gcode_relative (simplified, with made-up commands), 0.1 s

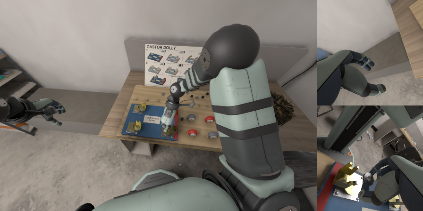R 361 -120 89, 0 0 -100, -75 66 0, 11, tips 14 22 90, 15 55 91, 5 38 53, -8 36 47. L 417 303 250, 0 0 -100, -98 -18 0, 45, tips 12 -10 105, 19 -68 105, 5 -68 106, -8 -34 55. Base. Camera 127 -15 595, 60 -14 -79, -22 -97 0

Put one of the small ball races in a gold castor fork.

T1 G91 G1 X0.0 Y0.4 Z-5.7 A-0.1 B-0.2 C0.0 S0.0
T2 G91 G1 X0.0 Y0.0 Z0.0 A0.0 B0.0 C0.0 S45.0
